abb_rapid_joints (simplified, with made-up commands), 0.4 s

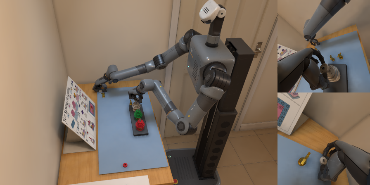R joints 33 22 -18 48 15 -42 25, 702 -350 7, 0 -1 -100, 98 -19 0, 14, tips 17 25 108, 26 67 109, 6 44 75, -13 40 67. L joints 23 16 -59 107 14 -68 22, 446 -109 111, 0 0 -100, -66 75 0, 16, tips 17 -23 108, 26 -68 109, 6 -44 65, -13 -42 58. Torso joints 757. Base. Camera 542 1134 1181, -7 -78 -63, -100 8 2
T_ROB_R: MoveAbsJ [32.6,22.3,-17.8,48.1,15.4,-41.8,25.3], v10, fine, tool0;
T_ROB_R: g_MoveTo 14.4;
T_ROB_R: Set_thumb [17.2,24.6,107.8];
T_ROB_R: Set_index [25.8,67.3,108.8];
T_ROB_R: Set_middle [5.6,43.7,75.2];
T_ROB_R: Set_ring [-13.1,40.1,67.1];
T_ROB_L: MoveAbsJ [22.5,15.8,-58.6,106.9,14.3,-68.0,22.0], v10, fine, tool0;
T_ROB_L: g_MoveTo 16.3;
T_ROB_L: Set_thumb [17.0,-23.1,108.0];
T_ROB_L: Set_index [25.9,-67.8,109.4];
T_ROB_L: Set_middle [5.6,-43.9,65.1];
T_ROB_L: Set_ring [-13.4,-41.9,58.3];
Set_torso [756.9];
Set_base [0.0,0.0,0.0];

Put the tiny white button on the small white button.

T_ROB_R: MoveAbsJ [32.8,22.1,-17.9,47.4,15.4,-41.2,25.4], v10, fine, tool0;
T_ROB_R: g_MoveTo 11.6;
T_ROB_R: Set_thumb [17.0,24.2,107.7];
T_ROB_R: Set_index [25.6,64.1,108.9];
T_ROB_R: Set_middle [5.6,43.7,75.3];
T_ROB_R: Set_ring [-13.1,40.1,67.5];
T_ROB_L: MoveAbsJ [21.5,15.7,-59.6,103.9,13.2,-64.6,21.8], v60, fine, tool0;
T_ROB_L: g_MoveTo 1.7;
T_ROB_L: Set_thumb [18.3,-25.4,106.4];
T_ROB_L: Set_index [25.9,-63.1,107.9];
T_ROB_L: Set_middle [5.6,-43.9,65.0];
T_ROB_L: Set_ring [-13.2,-41.1,59.0];
